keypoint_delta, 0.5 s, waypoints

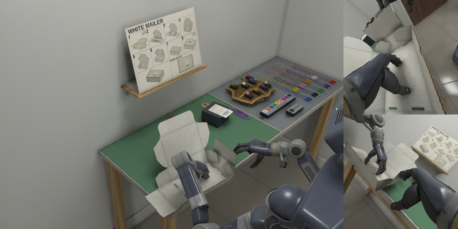R 329 1094 1188, -50 85 18, -79 -53 31, 83, tips 15 -2 124, 24 95 126, 7 96 126, -10 40 66, -22 39 60. L 126 1174 1124, -1 100 2, -63 1 -78, 78, tips 15 0 125, 24 -93 125, 6 -94 125, -10 -40 66, -21 -39 60. Base. Camera 1952, 0 58 81, 100 -1 0

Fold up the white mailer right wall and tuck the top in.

R488518448442486487506462561t499499500i500501499m500500500r500499499l500500500 L498516499514501511497500488t501490500i500500500m500500500r500500499l500500499 B500501500
